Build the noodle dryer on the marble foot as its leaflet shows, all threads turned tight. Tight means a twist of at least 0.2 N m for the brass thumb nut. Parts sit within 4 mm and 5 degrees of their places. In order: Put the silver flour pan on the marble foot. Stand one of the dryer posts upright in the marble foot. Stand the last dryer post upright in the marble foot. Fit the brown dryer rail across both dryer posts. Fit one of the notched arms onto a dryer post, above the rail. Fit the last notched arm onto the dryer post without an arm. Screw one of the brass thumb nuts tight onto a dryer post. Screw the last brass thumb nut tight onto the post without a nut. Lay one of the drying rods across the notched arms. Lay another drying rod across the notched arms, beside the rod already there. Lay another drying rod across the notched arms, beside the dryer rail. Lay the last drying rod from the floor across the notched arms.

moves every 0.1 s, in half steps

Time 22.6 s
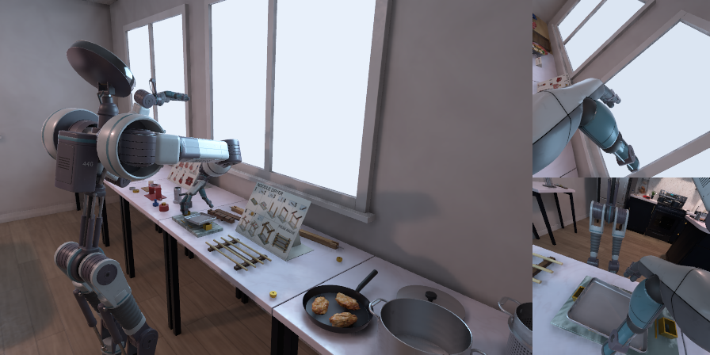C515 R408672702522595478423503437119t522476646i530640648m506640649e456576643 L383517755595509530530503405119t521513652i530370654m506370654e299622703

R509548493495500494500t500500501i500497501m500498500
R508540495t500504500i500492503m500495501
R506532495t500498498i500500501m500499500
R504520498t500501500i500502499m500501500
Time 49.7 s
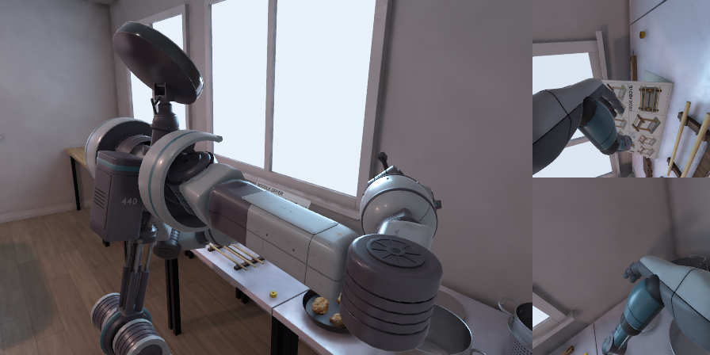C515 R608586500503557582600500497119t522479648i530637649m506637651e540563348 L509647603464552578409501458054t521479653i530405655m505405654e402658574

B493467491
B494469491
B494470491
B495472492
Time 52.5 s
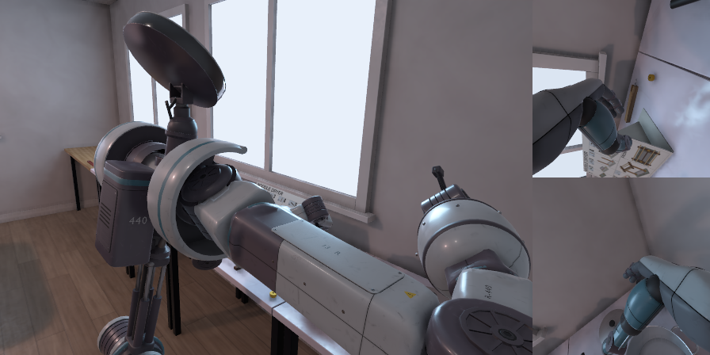C515 R626586459508557582600500491119t522479648i530637649m506637651e549563312 L553651597461570560417501444054t521479653i529405655m505405654e447652547

L557528601489488491500e541452548
L553528603489488489500e539448550
L551530605489488489500
L551532601489490489500
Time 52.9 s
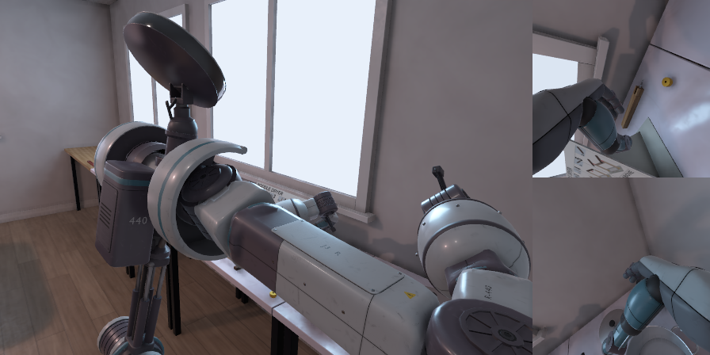C515 R626586459508557582600500491119t522479648i530637649m506637651e549564312 L564657617459577550423500436054t521479653i529405655m505405654e457642555

L549534602491490491500
L547536602491490491500
L545540602491490491500
L538544599493490491500
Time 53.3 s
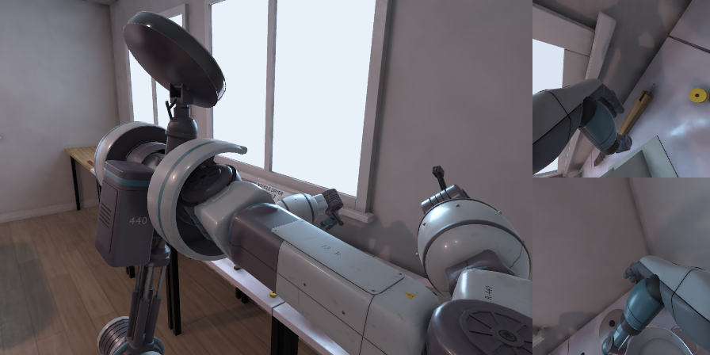C515 R626586459508557582600500490119t522479648i530637649m506637651e549563312 L573663634459582541428499431054t521479653i529405655m505405654e470631558

L531546585497494492500
L523542572499496494500
L515532551499498494500
L507520531
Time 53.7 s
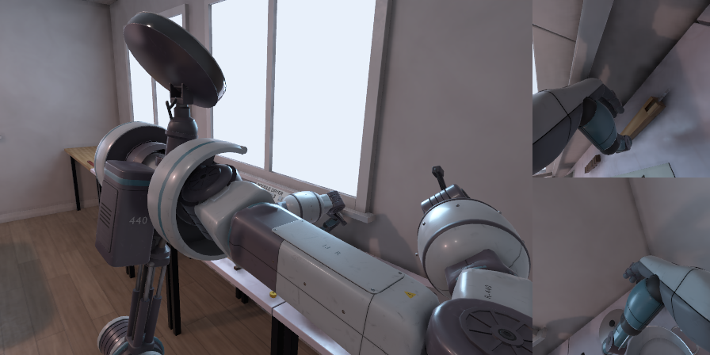C515 R626586459508557582600500491119t522479648i530637649m506637651e549563312 L579673651460585536432499427054t521479653i529405655m505405654e481618559

L504510518
Lm500500501
hold
hold
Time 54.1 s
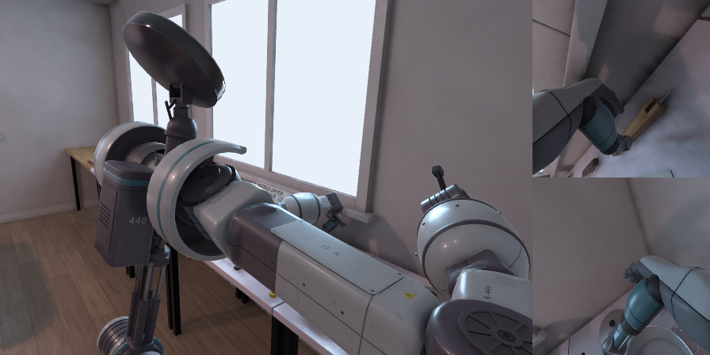C515 R626586459508557582600500491119t522479648i530637649m506637651e548564312 L580675653462585537431501428054t521479653i529405655m505404655e481618560

L502498504m501501500
hold
hold
hold
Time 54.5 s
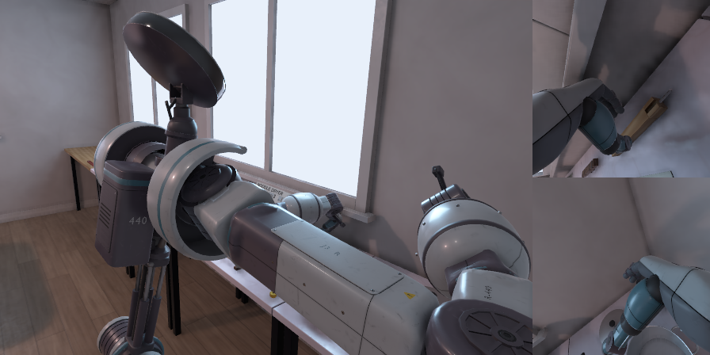C515 R626586459508557582600500491119t522479648i530637649m506637651e548564312 L580675653462585537431501427054t521479653i529405655m506405655e481618560

L500504504
L500516504498498504500
L497532506m500500499
L494546505
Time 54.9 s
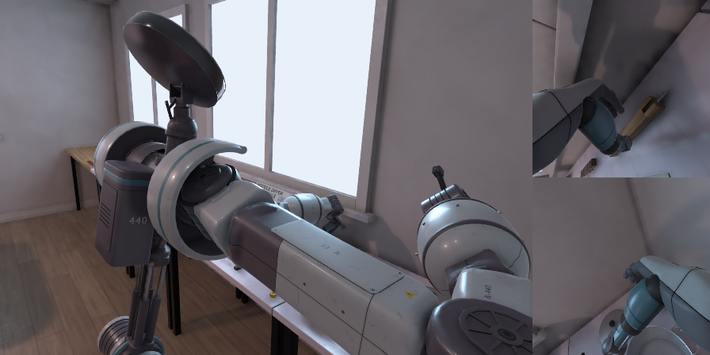C515 R626586459508557582600500491119t522479648i530637649m506637651e548563312 L580680654461584536432500427054t521479653i529405655m506405654e484616559

L489548509
L489538509m499500500
L491522509
L493516507
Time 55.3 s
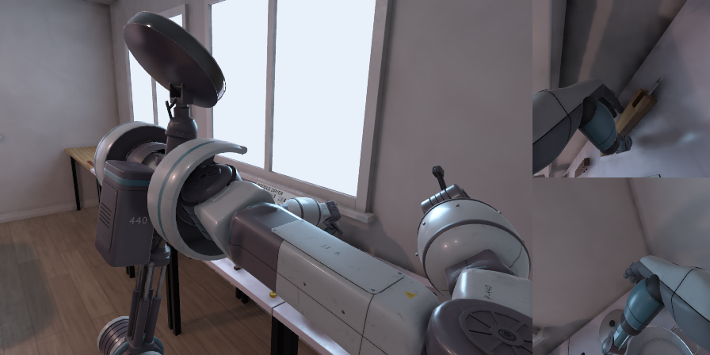C515 R626586459508557582600500491119t522479648i530637649m506637651e549563312 L577687655460584536432499427054t521479653i529405655m506405654e485615559

hold
hold
L500500500
hold
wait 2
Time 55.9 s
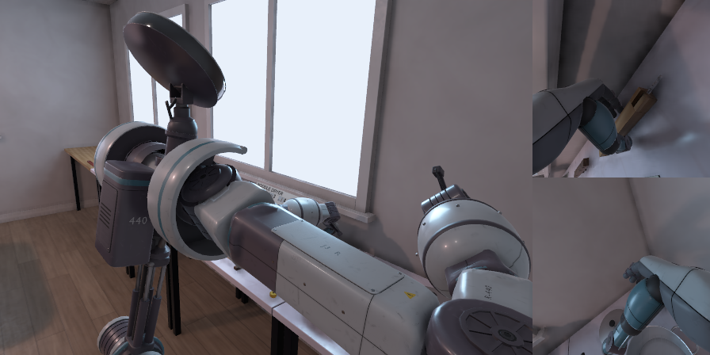C515 R626586459508557582600500491119t522479648i530637649m506637651e549563312 L577687656461584536432499427054t521479653i529405655m505405654e485615559

Lt500497500i500504500m500503500
Lt500493500i500507500m500506500
Lt500490500i500510500m500509500
Lt500489500i500511500m500511500
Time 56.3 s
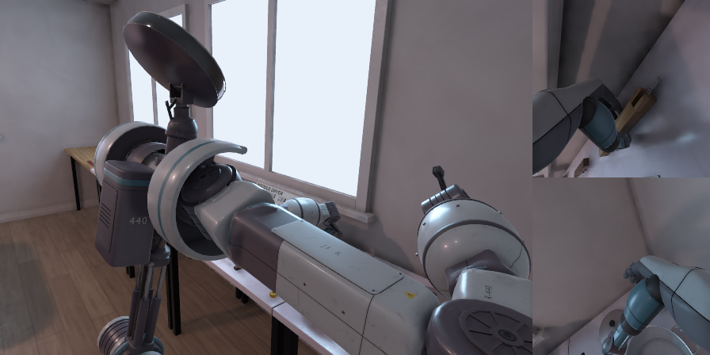C515 R626586459508557582600500491119t522479648i530637649m506637651e549563312 L577687656461584536432499427039t521472653i529413655m505412654e485615559

Lt500490500i500511500m500511500
Lt500491500i500506500m500511500
Lt500492500i500501499m500504500
Lt501492498i500507498m501501499
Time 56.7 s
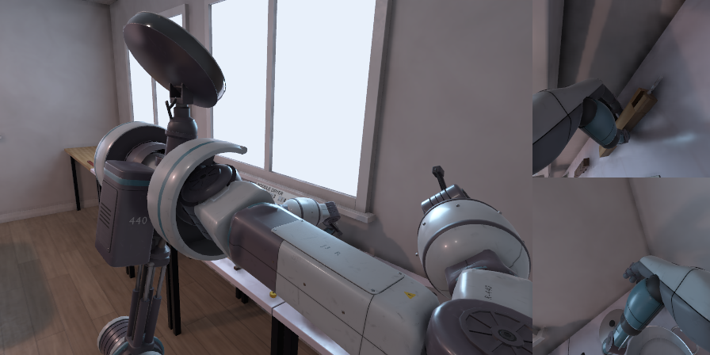C515 R626586459508557582600500491119t522479648i530637649m506637651e548563312 L577687656461584536432499427027t521466654i529419655m505419655e485615559

Lt502480494i500515496m501505497
Lt503472489i500522493m501510495
L500498500t503472490i500520493
L500494500t503470490i499522493m500512496
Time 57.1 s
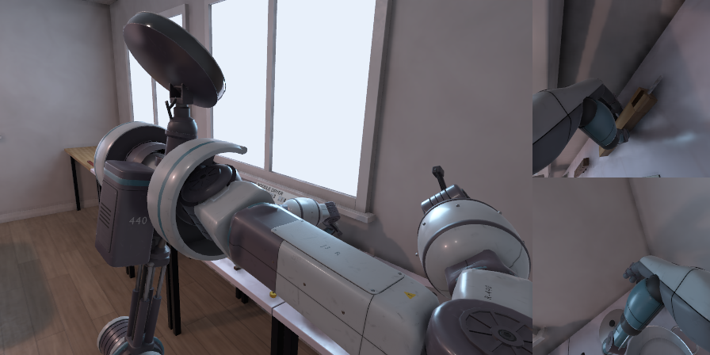C515 R626586459508557582600500491119t522479648i530637649m506637651e549564312 L577687656461584536432499427024t521465653i530421654m506420654e485615559

L500482500
L502468498t504470490
L503456492498498496500
L504448481495496490500
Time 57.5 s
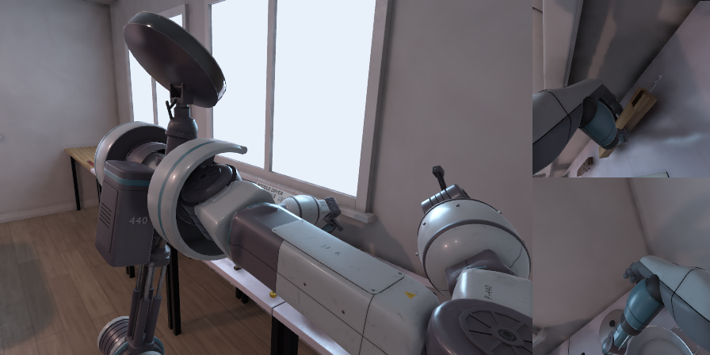C515 R626586459508557582600500491119t522479648i530637649m506637651e548564312 L578681655462586535432500426024t521465653i529421655m505421654e482617560

L509442469490494485500
L511442455488492479500
L514442442485488473500e467538493
L511446433483488470500
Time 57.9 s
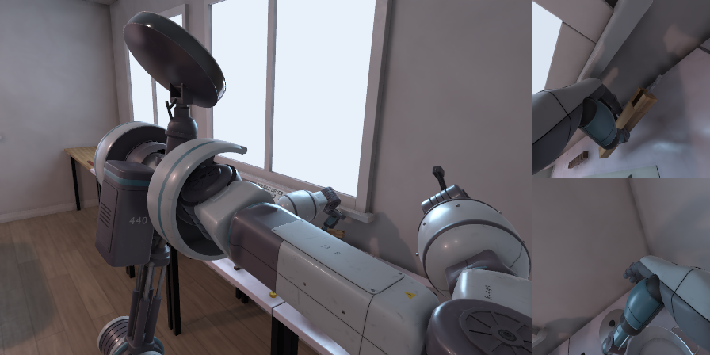C515 R626586459508557582600500491119t522479648i530637649m506637651e548564312 L580669645475593525437504422024t521465653i529421655m505421654e475625559

L508444423481490468500
L501448415481490468500e451546493
L497446408482492466500e431536515
L488446405482494466500e420530528
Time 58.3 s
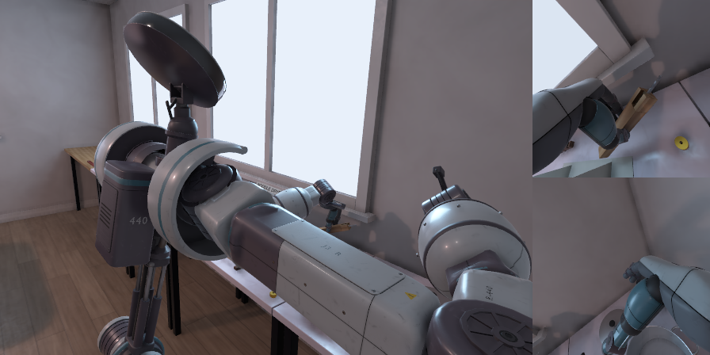C515 R626586459508557582600500491119t522479648i530637649m506637651e548563312 L581658627498599513443509418024t521465653i529421655m505421654e465634558

L480448402480496466500e427538510
L472452402479498468500e436552484
L464450405480500466500e438558468
L453448412480500466500
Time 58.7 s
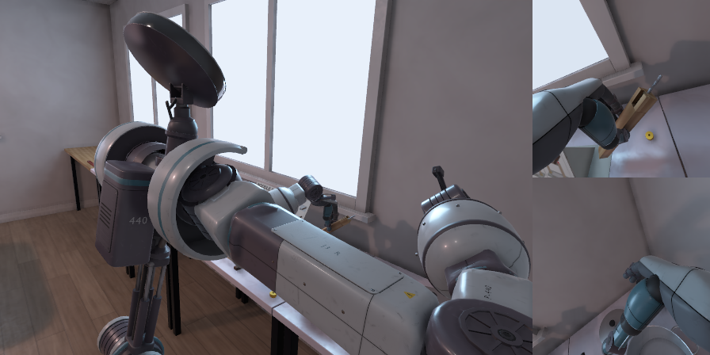C515 R626586459508557582600500491119t522479648i530637649m506637651e548564312 L576648607521598500447512416024t521465653i529421655m505421654e450644557

L439448420480502466500
L430450429480506466500
L421454440480508466500
L412454451480510466500
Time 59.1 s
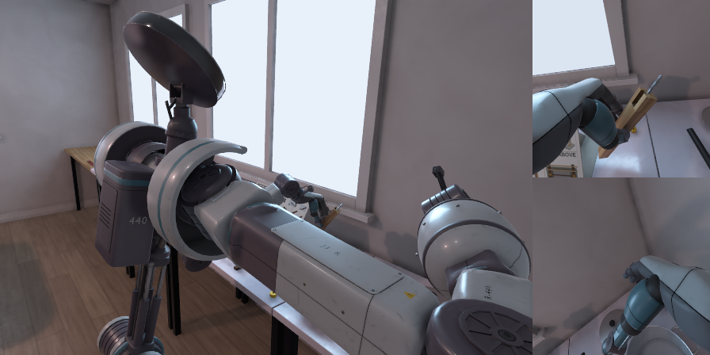C515 R626586459508557582600500491119t522479648i530637649m506637651e548564312 L562637592544589487447514417024t521465653i529421655m505421654e434655548

L406458463479512468500
L399460478479514468500
L394464491479514468500
L392470505479516470500
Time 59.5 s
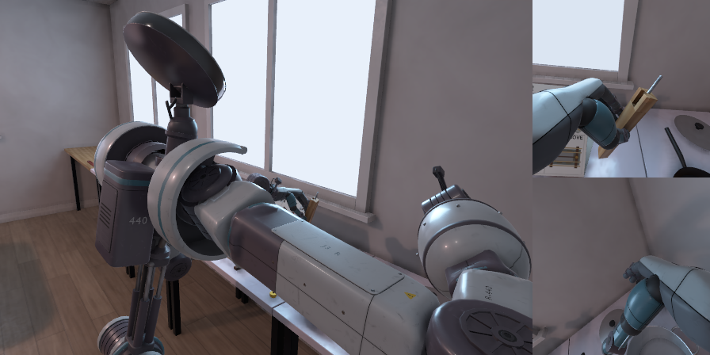C515 R626586459508557582600500491119t522479648i530637649m506637651e548564312 L542628587560574471443516420024t521465653i529421655m505421654e413662542

L393476517477518472500
L394480529475520472500
L398484541475522474500
L403490550476524478500
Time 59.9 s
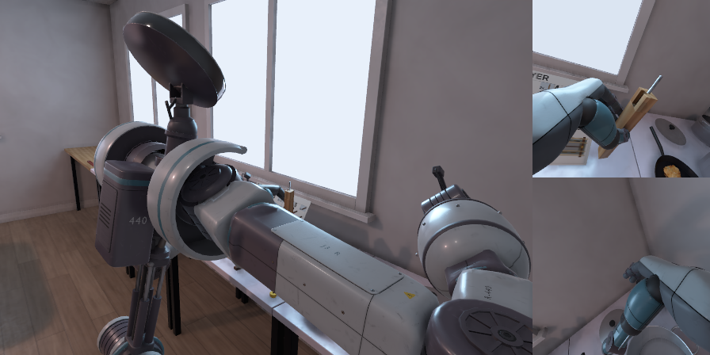C515 R626586459508557582600500491119t522479648i530637649m506637651e548564312 L521624592567557452434515426024t521465653i529421655m505421654e393662541

L411494555476524482500e451482517
L423500554478524486500e472484521
L442502546483520490500
L463504534489514493500
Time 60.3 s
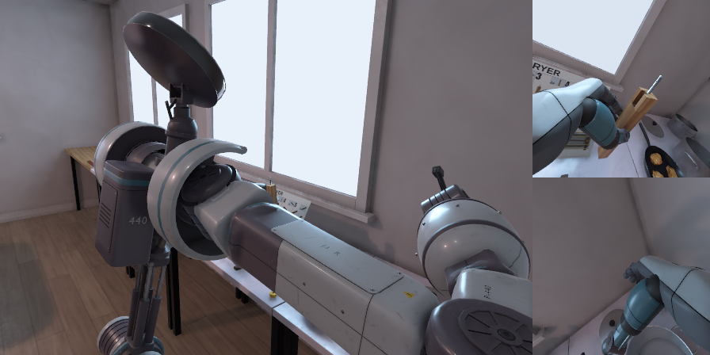C515 R626586459508557582600500491119t522479648i530637649m506637651e548564312 L508623600563545437425512435024t521465653i529421655m505421654e385658545

L480500520494508497500
hold
hold
hold
hold
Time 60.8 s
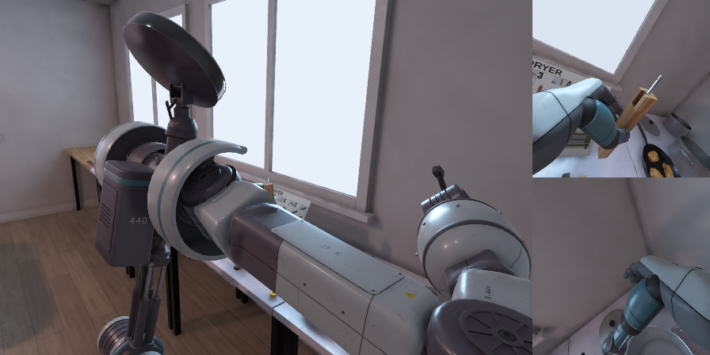C515 R626586459508557582600500491119t522479648i530637649m506637651e548564312 L505623603561542433423512437024t521465653i529421655m505421654e385657546

hold
B500502500
B499506500
B499509500
B498512500
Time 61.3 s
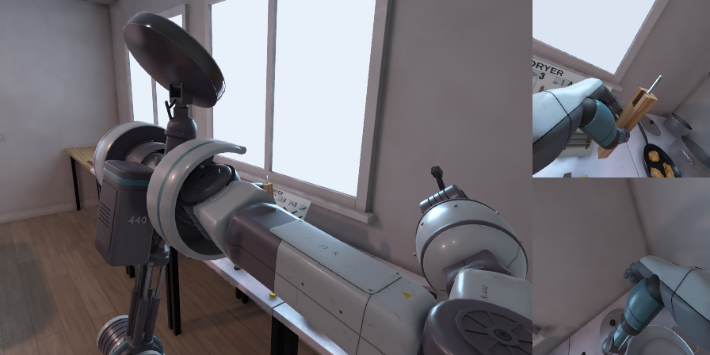C515 R625586460508557582600500491119t522479648i530637649m506637651e547564313 L504623604561542433423512437024t521465653i529421655m505421654e384657548

B498515500
B498518499
B497520499
B497522500
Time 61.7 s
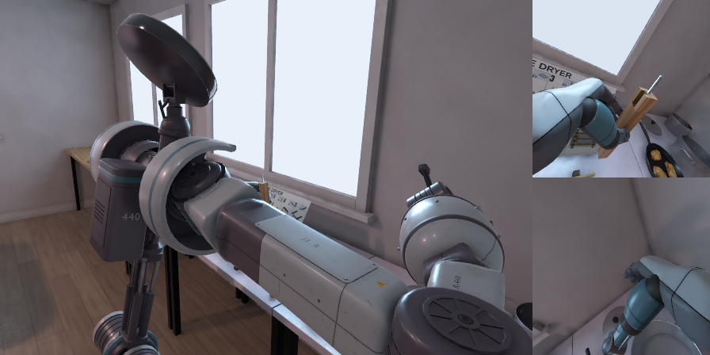C515 R620586465508557582600500490119t522479648i530637649m506637651e542564318 L499623609561542433423512437024t521465653i529421655m505421654e379657552

Lt503470490m501510496 B496525500
B496528500
B496530499
B496532499
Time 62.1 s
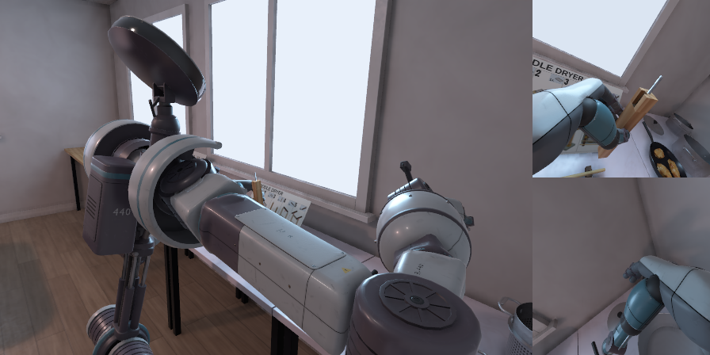C515 R612586472508557582600500490119t522479648i530637649m506637651e533564325 L491623616561542433423512437024t521465653i529421655m506421654e371657560

B496534499
B495536500
B495537500
B495539499
